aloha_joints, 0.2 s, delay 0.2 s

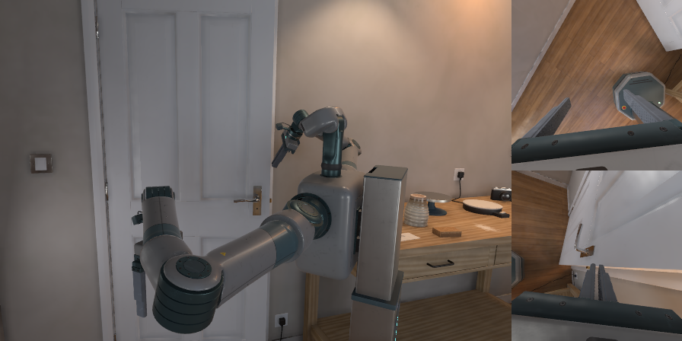R joints 146 78 -99 135 -82 104 17, 434 -426 1198, 55 -16 -82, 46 -76 46, 8. L joints 119 90 -103 135 101 -101 46, 355 454 979, 0 0 -100, 0 -100 0, 128. Torso joints 645. Camera -237 1104 1476, 44 -88 -18, -89 -45 2
[2.074, 1.571, -1.806, 2.353, 1.762, -1.760, 0.800, 1.00, 2.556, 1.354, -1.725, 2.354, -1.435, 1.809, 0.301, 0.06, 0.645]

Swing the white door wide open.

[2.073, 1.570, -1.807, 2.352, 1.761, -1.759, 0.801, 1.00, 2.566, 1.503, -1.636, 2.040, -1.422, 1.749, -0.121, 0.00, 0.645]
